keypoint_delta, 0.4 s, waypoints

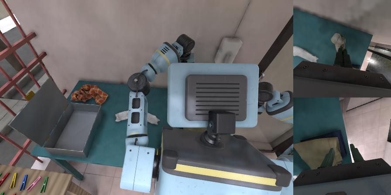R 538 666 463, 0 100 0, 99 1 -13, 49. L 234 544 730, 18 96 22, 98 -16 -9, 3. Base. Camera 1569, 1 74 68, 100 -2 0

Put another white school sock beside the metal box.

R500500500 L459477467495500503503499500 B500500500
